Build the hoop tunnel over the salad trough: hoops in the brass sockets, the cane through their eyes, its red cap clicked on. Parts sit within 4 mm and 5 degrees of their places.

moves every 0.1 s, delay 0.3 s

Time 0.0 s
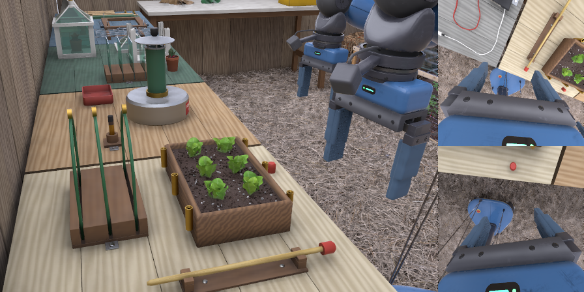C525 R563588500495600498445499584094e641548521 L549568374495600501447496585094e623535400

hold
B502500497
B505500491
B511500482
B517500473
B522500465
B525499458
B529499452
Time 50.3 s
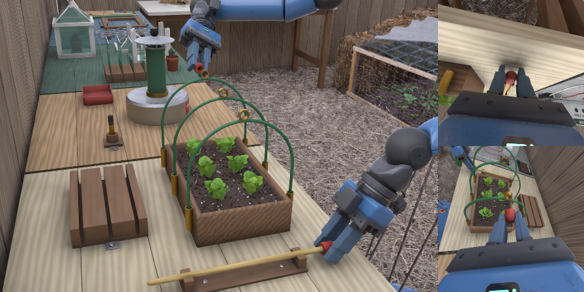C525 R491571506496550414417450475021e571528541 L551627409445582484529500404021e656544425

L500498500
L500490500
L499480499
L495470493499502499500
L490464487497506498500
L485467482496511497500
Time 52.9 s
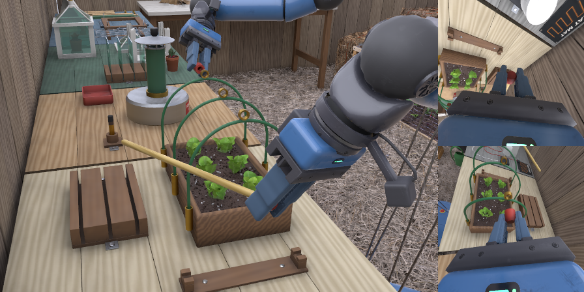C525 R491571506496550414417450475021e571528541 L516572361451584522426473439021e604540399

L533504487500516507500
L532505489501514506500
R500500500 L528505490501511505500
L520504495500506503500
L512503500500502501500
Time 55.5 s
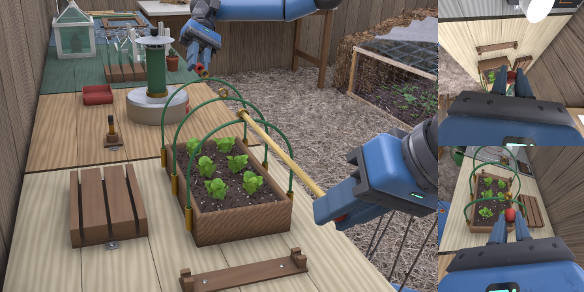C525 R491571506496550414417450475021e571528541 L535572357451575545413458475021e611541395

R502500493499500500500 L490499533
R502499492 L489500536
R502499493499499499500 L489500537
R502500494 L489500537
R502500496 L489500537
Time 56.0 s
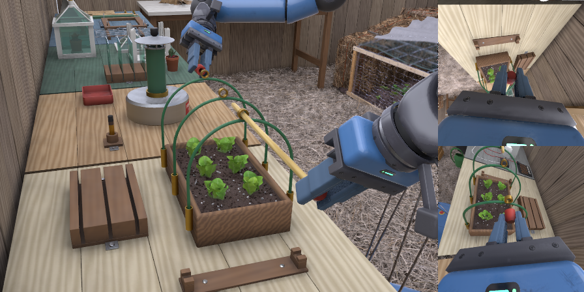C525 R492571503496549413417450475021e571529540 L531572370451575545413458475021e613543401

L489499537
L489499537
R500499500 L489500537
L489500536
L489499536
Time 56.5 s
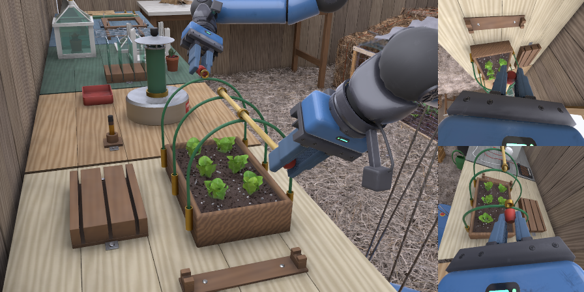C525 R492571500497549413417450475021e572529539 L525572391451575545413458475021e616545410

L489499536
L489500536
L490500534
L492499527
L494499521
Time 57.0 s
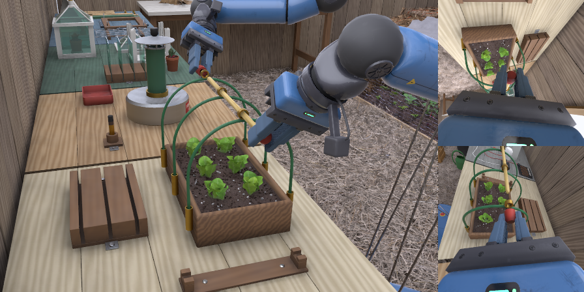C525 R492571500497549413417450475021e572529539 L519572411451575545413458475021e619546416

L495499517
L496499513
L498499507
hold
hold
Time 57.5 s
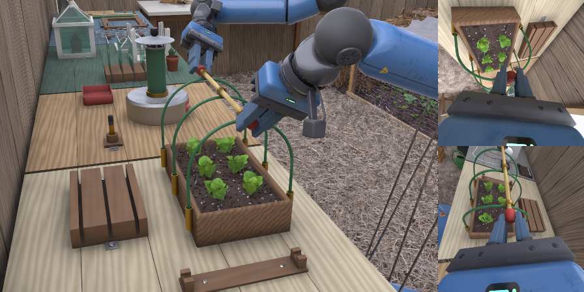C525 R492571500497549413417450475021e572529539 L515572425451575545413458475021e619546419

R501500499499500500510 L500500501500500500510
R501500499499500500507 L500500501500500500507
hold
hold
hold
hold
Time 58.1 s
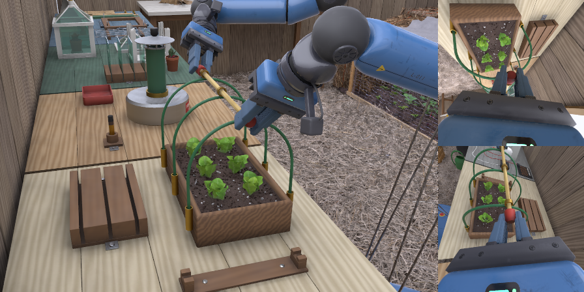C525 R492571501497548412417450475021e572529539 L514572425451575545413458475029e619546419

L501499498
R498500505 L505497489
R496501511501500500500 L509495481
R494500514 L507496481
R493498512 L502498484
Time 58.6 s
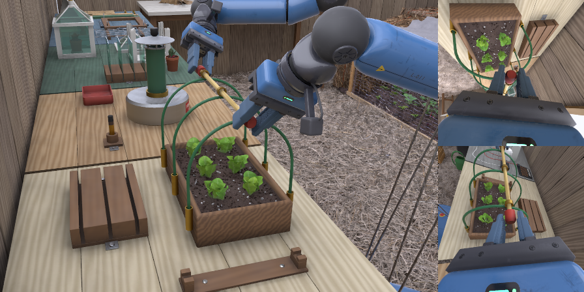C525 R492571500497548412417450475028e572529539 L514572425451575545413458475028e619546419

R490495505 L494496490
R489494497 L488494496
R493495492 L490496502
R500498491 L495498507
R504499491 L498500509
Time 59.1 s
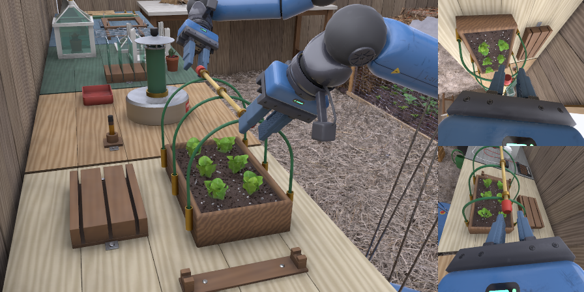C525 R489570506497549413417450475028e567525542 L516570416451575545413458474028e617546417

R506500489 L498499512
L498499512
R504502489 L498500510
R501503494 L499501503
R500504501 L502501497
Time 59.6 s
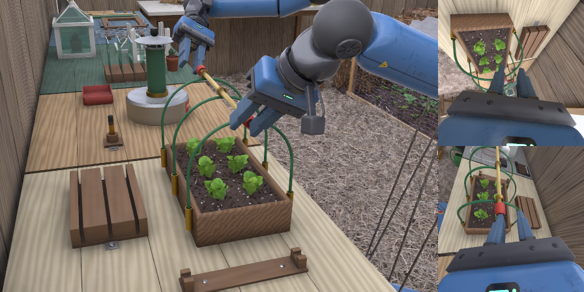C525 R487568504496550413417450475028e567525541 L513569417451576543413458475028e615546417

R505506505 L509504497
R511506506 L514506501
R512504500 L510503507
R509501492 L503502513
R506500487 L495503518
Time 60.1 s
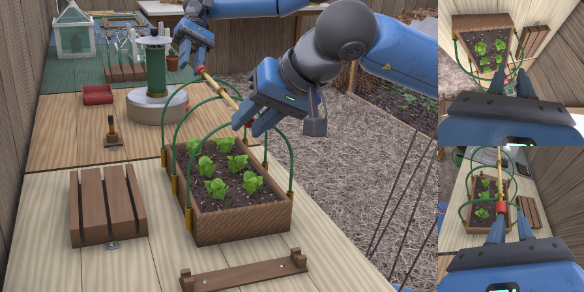C525 R488571505497549413417451475028e568526541 L515570417451575544413458475028e618546417

R504500487 L490505519
R502500492 L493504512
hold
hold
L501499500
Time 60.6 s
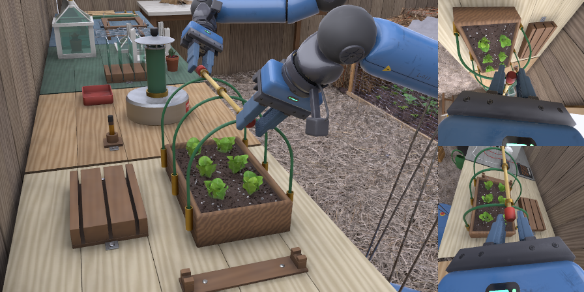C525 R492571501497549413417450475028e572529539 L515572424451575545413458475028e619547419

hold
hold
L499500500
hold
L499499500
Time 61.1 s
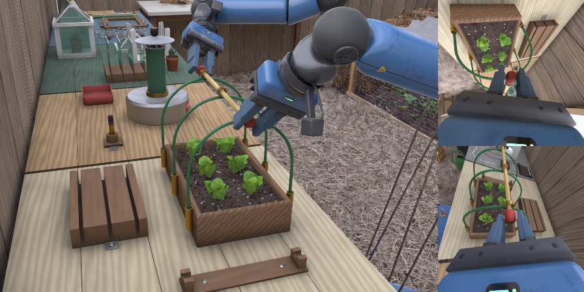C525 R493571500497549413417450475028e572529539 L515572425451575545413458475028e619547419

hold
hold
hold
R500500500500500500472 L500500500500500500472
hold
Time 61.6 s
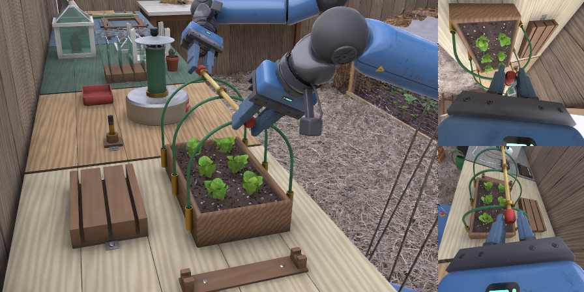C525 R492571500497549413417450475028e572529539 L514572425451575545413458475028e618546419

hold
hold
hold
hold
R500498500 L501499500
R500497501 L501497499
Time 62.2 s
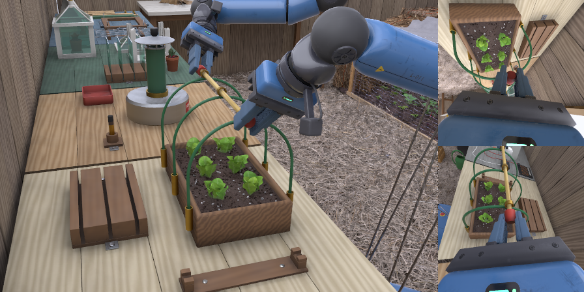C525 R492571500497549413417450475021e572529539 L514572425451575545413458475021e618546419

R501497499 L501497497
R501498496 L502498493
R502499496 L503499492
R501501498 L502501495
R500502501 L501502498
hold
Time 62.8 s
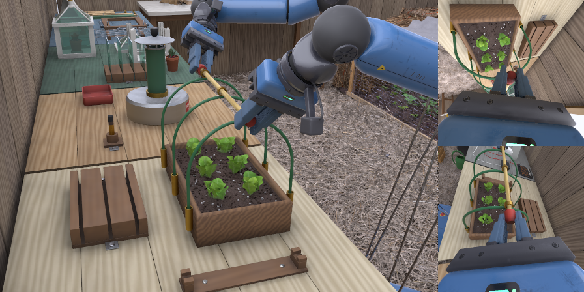C525 R493570499497549413417451475021e573530538 L514572424451575545413458474021e618546419

R500500502
hold
hold
R500499501500500500523 L501499499499500500523
hold
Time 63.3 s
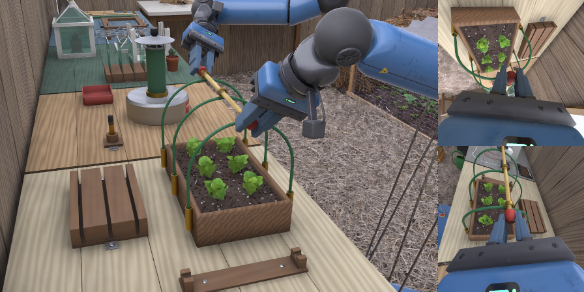C525 R493571498497549413417450475021e573530538 L515572423451575545413458474021e619546419

L501500499500500500500
hold
hold
hold
R500498503 L502497499
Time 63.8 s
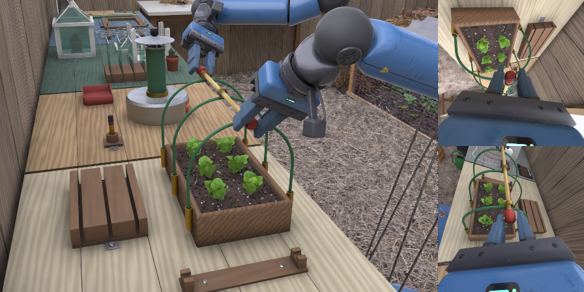C525 R493571498497549413417450475042e573530538 L515572423451575544413458474043e619546419

R501494509 L505491496
R501488517 L510483492
R501482525 L515474488
R501479529 L517471486
R501480528 L516472486
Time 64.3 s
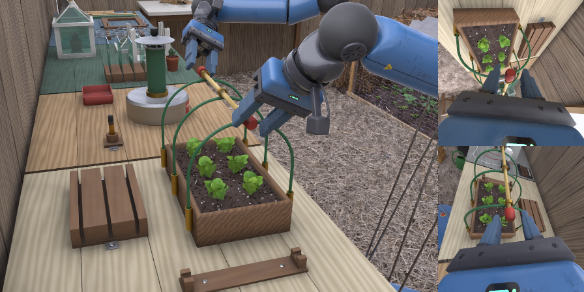C525 R493568502497549413417450475044e573530540 L517568421451575544413458475044e619547418

R501484522 L513478489
R501490514 L508486493
R500494507 L503493496
L501497498
hold
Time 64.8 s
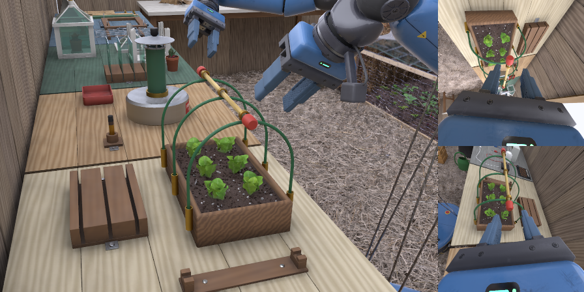C525 R494560515497549413417450475044e572529545 L524556415451575544413458475044e620547417

hold
hold
hold
hold
hold
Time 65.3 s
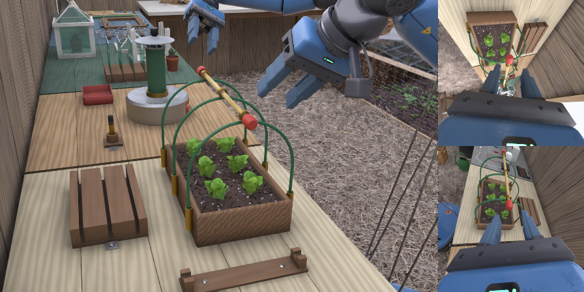C525 R493559516497549413417450475044e572528545 L525555414451575544413458475044e619546417

hold
hold
hold
hold
hold
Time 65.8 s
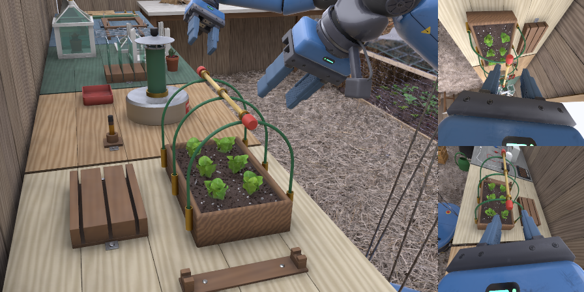C525 R493559516497549413417450475044e572528545 L525555414451575544413458475044e619546417

done
